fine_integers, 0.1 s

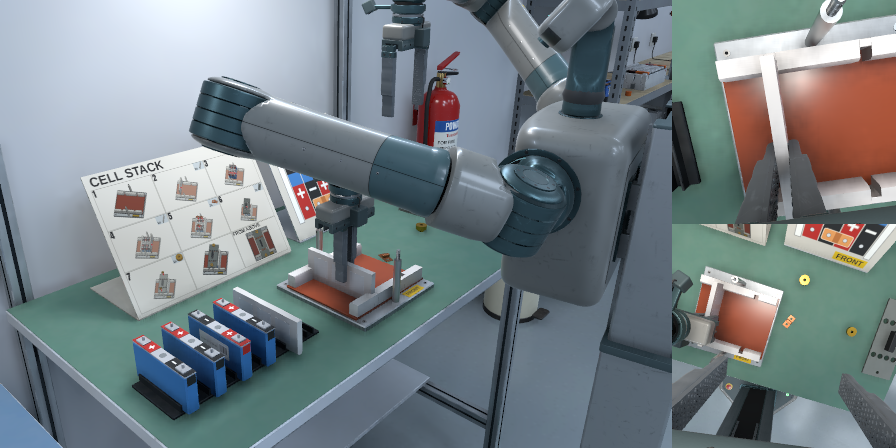R 430 -101 1228, 0 0 -100, 0 -100 0, 128. L 443 107 911, 0 0 -100, -16 -99 0, 12. Base. Camera -142 1063 1510, 49 -77 -40, -84 -54 1
43048,-10141,122756,-31415,-6,38,12800,44288,10728,91068,31302,-2503,17,1157,0,0,0

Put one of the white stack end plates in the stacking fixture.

43082,-10125,122742,-31415,-7,44,12800,44251,10743,90990,31302,-2503,0,2357,-7,9,4
